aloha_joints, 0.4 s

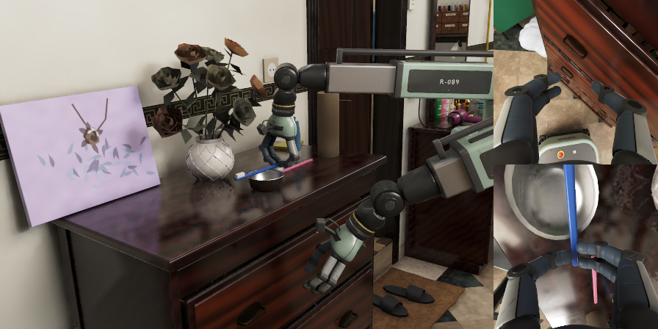R joints 8 94 143 -6 -87 42, 630 -276 989, 10 -12 -99, 63 -76 15, 5, tips 0 -12 129, 12 10 130, -12 10 130. L joints -13 65 35 7 -26 95, 603 31 819, 61 -19 -77, -10 -98 17, 45, tips 0 32 145, 12 -30 147, -12 -30 147. Torso joints 686. Camera 793 1023 1360, -6 -96 -27, -100 7 -5
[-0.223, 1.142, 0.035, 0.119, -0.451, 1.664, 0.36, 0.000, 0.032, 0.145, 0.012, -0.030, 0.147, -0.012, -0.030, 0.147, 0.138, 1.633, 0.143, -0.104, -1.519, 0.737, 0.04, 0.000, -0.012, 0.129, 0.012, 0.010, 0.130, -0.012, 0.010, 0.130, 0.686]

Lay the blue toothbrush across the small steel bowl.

[-0.223, 1.142, 0.035, 0.119, -0.451, 1.664, 0.36, 0.000, 0.032, 0.146, 0.012, -0.030, 0.147, -0.012, -0.030, 0.147, 0.138, 1.629, 0.142, -0.104, -1.514, 0.737, 0.00, 0.000, -0.004, 0.124, 0.012, 0.002, 0.126, -0.012, 0.003, 0.126, 0.686]
